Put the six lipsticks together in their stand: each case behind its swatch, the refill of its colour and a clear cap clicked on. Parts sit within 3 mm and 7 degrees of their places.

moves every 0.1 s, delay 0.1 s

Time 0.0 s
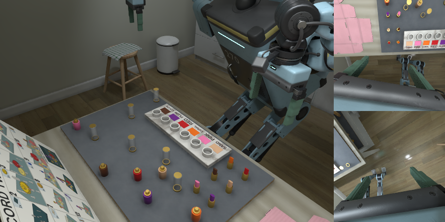C536 R463595542501600500462500592110e506541606 L559593380500600500461500592110e636546373

hold
B501498497
B503493490
B505486481
B508479472
B510474464
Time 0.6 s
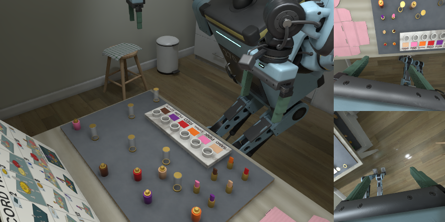C536 R462595550500600500465500594110e507541610 L551593384500600501465500594110e630546374

B511469458
B512466454
B512465452
B512465452
B512467454
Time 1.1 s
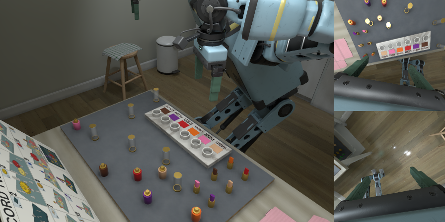C536 R459595590501600500483500598110e515542643 L517593410501600500482500598110e590546387

B511470458
B509474464
B507480472
B505487481
B503494491
